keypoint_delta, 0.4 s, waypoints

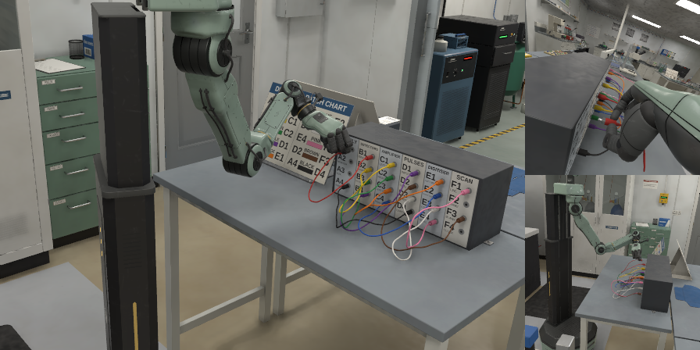R 282 659 1839, 40 91 -2, 53 -25 -81, 1, tips 22 40 129, 25 66 130, 8 54 76, -13 52 67. Base. Camera 831, 2 37 93, 100 -4 0

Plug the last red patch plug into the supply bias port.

R514499511499501497495503504t500509496i502491496m500500499r500500500 B500500500
